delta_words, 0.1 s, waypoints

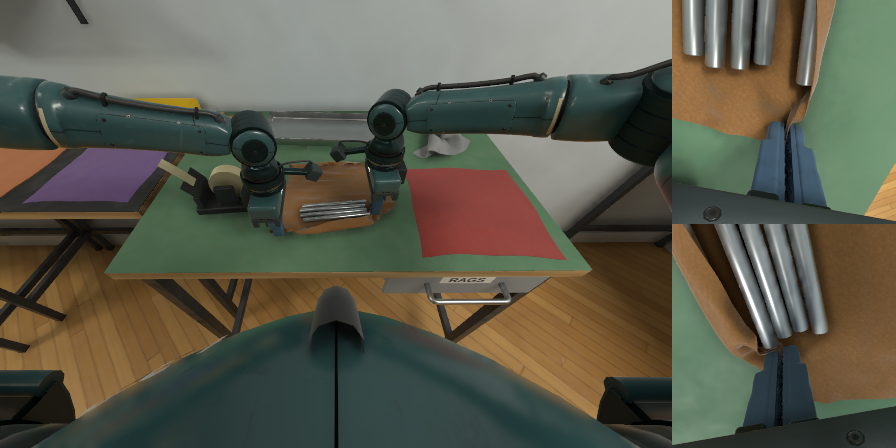R 88 389 375, 1 100 -1, -6 1 100, 2. L -121 394 319, 0 100 1, 4 1 -100, 3. Base. Head 0 50. Camera 1228, 0 77 64, 100 0 0

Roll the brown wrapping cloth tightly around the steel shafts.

R right 0 close 2 L down 2 near 1 tipaway 0 open 3 B500500500 E501500
